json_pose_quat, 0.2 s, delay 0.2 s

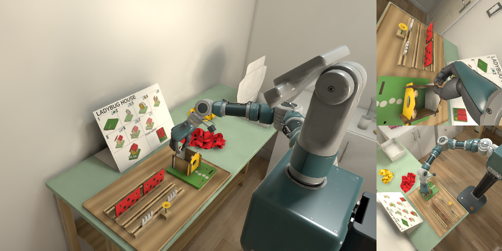R 591 -296 144, 11 -12 -99, 45 89 -6, 8, tips 15 36 124, 24 58 126, 6 59 126, -10 39 65, -22 40 58. Base. Camera -3 489 903, 49 -68 -54, -78 -62 7
{"arm": {"position": [0.591, -0.296, 0.144], "rotation": [0.065, 0.228, 0.970, -0.045], "gripper": 0.008, "thumb": [0.015, 0.036, 0.124], "index": [0.024, 0.058, 0.126], "middle": [0.006, 0.059, 0.126], "ring": [-0.010, 0.039, 0.065], "little": [-0.022, 0.040, 0.058]}, "base": [0.000, 0.000, 0.000]}

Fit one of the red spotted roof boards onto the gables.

{"arm": {"position": [0.594, -0.247, 0.146], "rotation": [0.079, 0.376, 0.921, -0.066], "gripper": 0.015, "thumb": [0.015, 0.032, 0.124], "index": [0.024, 0.062, 0.125], "middle": [0.006, 0.062, 0.125], "ring": [-0.010, 0.041, 0.066], "little": [-0.021, 0.039, 0.060]}}
